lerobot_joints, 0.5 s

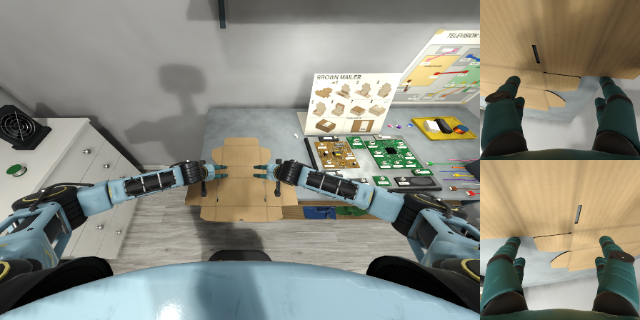R joints 38 44 -75 105 22 -58 -17, 482 -136 32, 50 12 -86, 0 99 14, 112, tips 18 -66 131, 19 66 131, -19 66 131, -19 -66 131. L joints 44 44 -82 105 23 -58 -12, 482 130 32, 50 -11 -86, 0 99 -13, 112, tips 19 66 131, 19 -66 131, -19 -66 131, -19 66 131. Torso joints 761. Base. Head 0 56. Camera 124 0 669, 56 0 -83, 0 -100 0
{"right_j1.pos": 37.8, "right_j2.pos": 44.4, "right_j3.pos": -75.1, "right_j4.pos": 105.4, "right_j5.pos": 22.4, "right_j6.pos": -58.1, "right_j7.pos": -17.2, "right_grip.pos": 100, "right_thumb_x.pos": 18.4, "right_thumb_y.pos": -66.0, "right_thumb_z.pos": 131.1, "right_index_x.pos": 18.6, "right_index_y.pos": 65.8, "right_index_z.pos": 131.2, "right_middle_x.pos": -18.6, "right_middle_y.pos": 65.8, "right_middle_z.pos": 131.2, "right_ring_x.pos": -18.6, "right_ring_y.pos": -65.8, "right_ring_z.pos": 131.2, "left_j1.pos": 44.0, "left_j2.pos": 43.9, "left_j3.pos": -82.4, "left_j4.pos": 105.2, "left_j5.pos": 22.8, "left_j6.pos": -58.2, "left_j7.pos": -12.0, "left_grip.pos": 100, "left_thumb_x.pos": 18.9, "left_thumb_y.pos": 65.9, "left_thumb_z.pos": 131.1, "left_index_x.pos": 18.6, "left_index_y.pos": -66.1, "left_index_z.pos": 131.0, "left_middle_x.pos": -18.6, "left_middle_y.pos": -66.1, "left_middle_z.pos": 131.0, "left_ring_x.pos": -18.6, "left_ring_y.pos": 66.0, "left_ring_z.pos": 131.1, "t1.pos": 761.3, "forward.pos": 0.0, "left.pos": 0.0, "turn_left.pos": 0.0, "pan.pos": -0.1, "tilt.pos": 56.1}

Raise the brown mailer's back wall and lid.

{"right_j1.pos": 47.5, "right_j2.pos": 47.7, "right_j3.pos": -68.0, "right_j4.pos": 97.4, "right_j5.pos": 64.5, "right_j6.pos": -61.6, "right_j7.pos": -39.8, "right_grip.pos": 100, "right_thumb_x.pos": 18.4, "right_thumb_y.pos": -66.0, "right_thumb_z.pos": 131.4, "right_index_x.pos": 18.6, "right_index_y.pos": 65.7, "right_index_z.pos": 131.2, "right_middle_x.pos": -18.6, "right_middle_y.pos": 65.7, "right_middle_z.pos": 131.2, "right_ring_x.pos": -18.6, "right_ring_y.pos": -65.7, "right_ring_z.pos": 131.2, "left_j1.pos": 46.0, "left_j2.pos": 41.0, "left_j3.pos": -83.0, "left_j4.pos": 115.2, "left_j5.pos": 23.9, "left_j6.pos": -73.4, "left_j7.pos": -9.2, "left_grip.pos": 100, "left_thumb_x.pos": 18.6, "left_thumb_y.pos": 66.1, "left_thumb_z.pos": 131.0, "left_index_x.pos": 18.6, "left_index_y.pos": -66.1, "left_index_z.pos": 131.0, "left_middle_x.pos": -18.6, "left_middle_y.pos": -66.1, "left_middle_z.pos": 131.0, "left_ring_x.pos": -18.6, "left_ring_y.pos": 66.1, "left_ring_z.pos": 131.0, "t1.pos": 760.9, "forward.pos": 0.0, "left.pos": -0.2, "turn_left.pos": 0.0, "pan.pos": -0.3, "tilt.pos": 56.1}
